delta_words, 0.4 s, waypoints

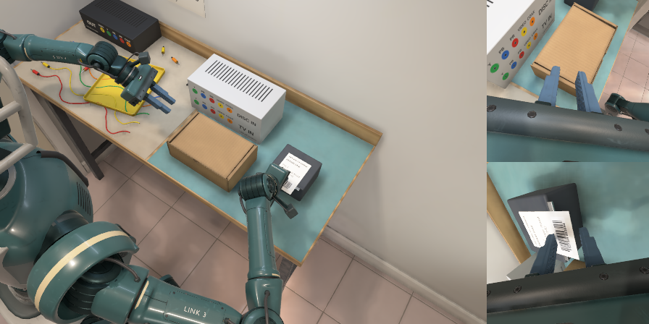R 109 919 498, 35 80 48, -46 60 -65, 34. L -206 826 702, 72 66 -20, -29 2 -96, 24. Base. Camera 1002, 1 85 53, 100 -1 0

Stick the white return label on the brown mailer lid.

R right 4 up 14 away 5 tipaway 0 close 34 L right 0 B500500500
